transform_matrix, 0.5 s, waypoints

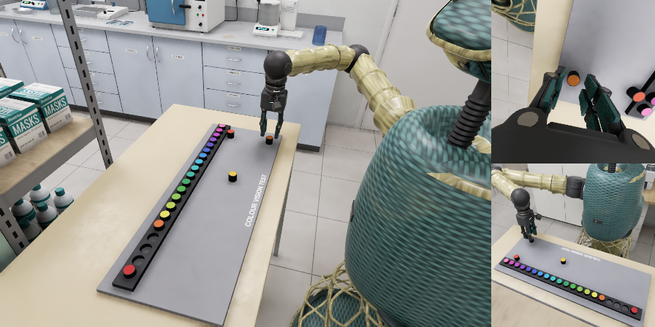R 499 -286 929, 0 0 -100, 100 6 0, 36. Camera 315 646 1486, 22 -77 -60, -95 -31 4
matrix: -0.065 0.998 0.002 0.499 0.998 0.065 0.002 -0.286 0.002 0.002 -1.000 0.929; gripper: 0.036

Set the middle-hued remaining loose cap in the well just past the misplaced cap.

matrix: -0.065 0.998 0.002 0.501 0.998 0.065 0.002 -0.287 0.002 0.002 -1.000 0.904; gripper: 0.000
